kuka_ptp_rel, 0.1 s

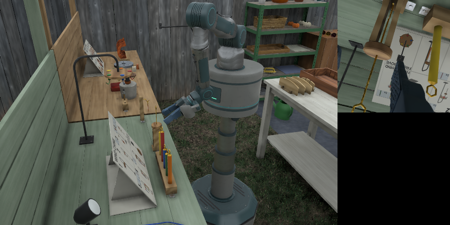R joints -22 62 134 38 -66 12, 500 47 984, 74 -31 -60, 38 93 -1, 72. Torso joints 426. Base. Camera 1190 1118 1676, -49 -75 -45, -83 56 -2

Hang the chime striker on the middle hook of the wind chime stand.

PTP_REL {A1 1.22, A2 1.12, A3 -1.87, A4 -0.85, A5 0.43, A6 -0.77}
